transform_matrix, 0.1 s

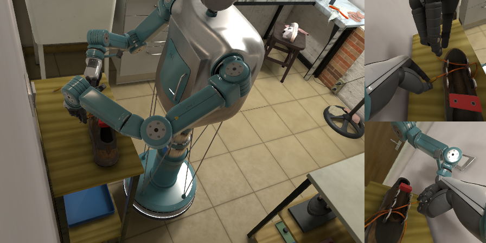R 426 -25 187, 9 37 -92, 47 80 37, 5, tips 16 33 124, 16 62 126, 6 44 70. L 480 39 132, -30 18 -94, -45 84 31, 0, tips 15 -36 125, 16 -55 126, 6 -43 69. Base. Camera 604 781 1010, -42 -54 -73, -89 38 23
right matrix: -0.877 0.473 0.088 0.426 0.470 0.800 0.373 -0.025 0.106 0.368 -0.924 0.187; gripper: 0.005; thumb: 0.016 0.033 0.124; index: 0.016 0.062 0.126; middle: 0.006 0.044 0.070
left matrix: -0.841 -0.452 -0.298 0.480 -0.515 0.837 0.185 0.039 0.166 0.309 -0.936 0.132; gripper: 0.000; thumb: 0.015 -0.036 0.125; index: 0.016 -0.055 0.126; middle: 0.006 -0.043 0.069
base: 0.000 0.000 0.000

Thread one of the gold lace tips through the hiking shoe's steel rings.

right matrix: -0.811 0.582 0.054 0.434 0.549 0.727 0.413 -0.032 0.201 0.365 -0.909 0.197; gripper: 0.006; index: 0.015 0.061 0.125; middle: 0.006 0.044 0.072
left matrix: -0.848 -0.505 -0.157 0.498 -0.529 0.821 0.215 0.052 0.021 0.265 -0.964 0.160; thumb: 0.016 -0.041 0.123; index: 0.017 -0.049 0.124
